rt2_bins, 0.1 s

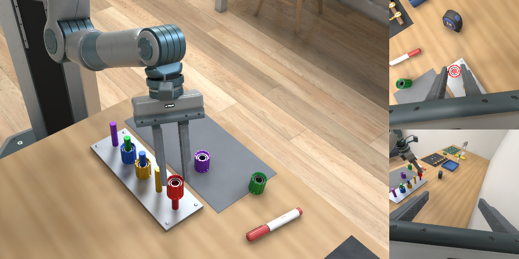R 587 66 341, 34 81 -47, 94 -33 12, 128. L 494 543 109, 41 18 -89, 40 -92 0, 33. Camera 1091 669 839, -71 -11 -70, -17 98 2

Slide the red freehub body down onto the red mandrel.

0 128 128 128 128 128 128 0 128 128 120 128 128 128 207
